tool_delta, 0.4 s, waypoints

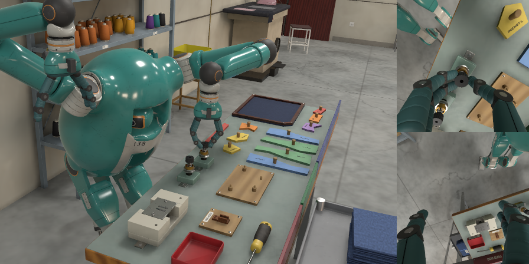R -307 369 981, 0 100 0, 65 0 76, 126, tips 0 -75 146, 12 74 147, -12 74 147. L 57 566 1259, 0 100 -1, 100 0 5, 16, tips 0 17 146, 12 -17 147, -12 -16 147. Base. Camera 1495, 2 39 92, 100 -6 0

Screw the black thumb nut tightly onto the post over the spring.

R500500500 L499500500500501597485t500489496i500510497m500507498 B500500500
